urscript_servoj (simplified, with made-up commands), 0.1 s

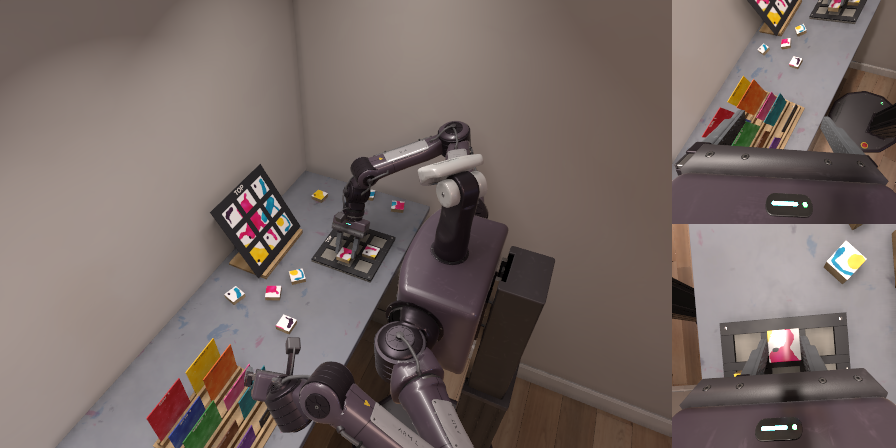R joints 114 71 -124 117 -59 19 -133, 415 -228 51, 0 40 -91, 100 0 0, 45. L joints 86 137 -51 138 -65 52 -132, 284 352 286, 49 -47 -73, -86 -40 -32, 110. Torso joints 704. Base. Camera -65 734 1180, 34 -65 -68, -89 -45 -3
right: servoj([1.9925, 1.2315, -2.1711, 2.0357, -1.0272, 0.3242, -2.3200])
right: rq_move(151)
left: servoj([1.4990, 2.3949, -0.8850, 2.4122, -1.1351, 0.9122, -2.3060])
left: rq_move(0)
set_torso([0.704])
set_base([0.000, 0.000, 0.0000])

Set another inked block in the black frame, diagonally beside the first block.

right: servoj([1.9719, 1.2310, -2.1782, 2.0275, -1.0098, 0.3118, -2.3319])
right: rq_move(173)
set_base([0.000, 0.000, 0.0001])
